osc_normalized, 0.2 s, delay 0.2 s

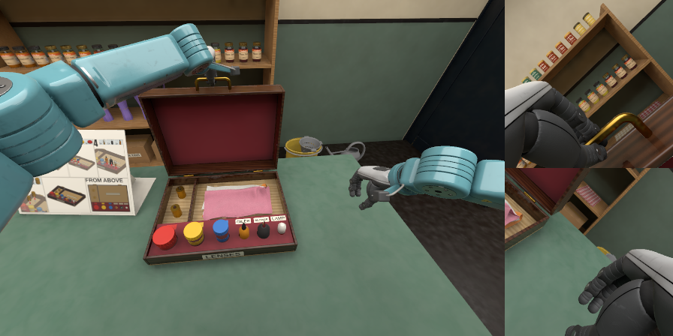R 438 -323 182, 0 0 -100, 100 0 0, 28, tips 15 25 125, 21 68 125, 4 68 125. L 758 64 398, 51 1 -86, -86 -2 -51, 0, tips 16 -40 124, 24 -50 126, 4 -47 123. Base. Head -5 42. Camera 131 -7 595, 74 -6 -67, -9 -100 0

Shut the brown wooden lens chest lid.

[0.000, 0.000, 0.000, 0.000, 0.000, 0.000, 0.42, 0.000, 0.000, 0.000, 0.000, 0.000, 0.000, 0.000, 0.000, 0.000, 0.000, 0.000, 0.000, 0.000, 0.000, 0.000, 1.00, 0.000, 0.000, 0.000, 0.000, 0.000, 0.000, 0.000, 0.000, 0.000, -0.049, 0.000, 0.000, 0.000, 0.000]
